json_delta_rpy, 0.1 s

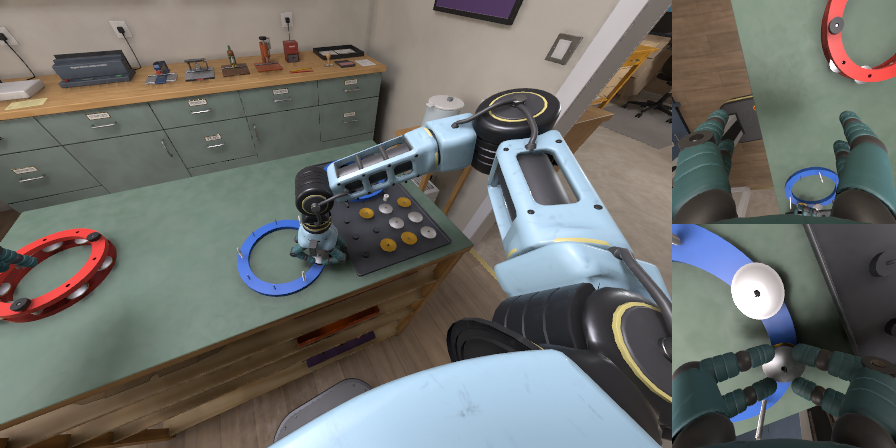R 412 -134 13, 0 0 -100, -57 -82 0, 14, tips 19 -15 108, 19 15 108, -19 15 108, -19 -15 108. L 437 343 199, 0 0 -100, 98 -21 0, 112, tips 19 66 131, 19 -66 131, -19 -66 131, -19 66 131. Base. Head -26 49. Camera 123 -34 496, 59 -29 -76, -44 -90 0

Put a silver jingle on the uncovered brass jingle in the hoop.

{"right": {"position": {"x": 0.0, "y": 0.0, "z": -0.8}, "grip": 0.00}}
